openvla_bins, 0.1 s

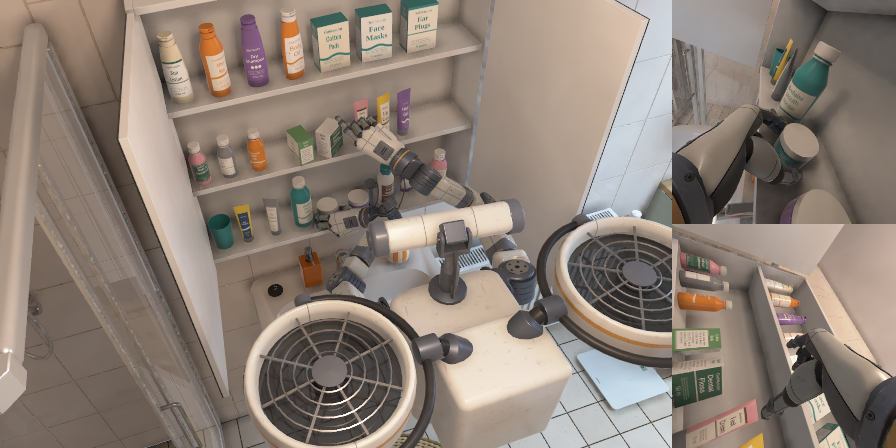R 52 -237 1421, -34 -61 72, -77 -26 -59, 72, tips 15 -12 123, 15 106 124, 6 43 75, -10 40 66, -22 39 60. L -17 -33 1771, -38 -17 91, 88 -38 29, 68, tips 15 -5 125, 24 -88 126, 6 -88 125, -10 -40 66, -21 -40 60. Camera 2531, -6 -70 -72

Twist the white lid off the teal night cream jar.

128 128 128 128 128 128 189 128 128 128 128 128 128 128 128 128 128 128 128 128 128 128 128 128 129 128 128 128 181 128 128 128 128 128 128 128 128 128 128 128 128 128 128 128
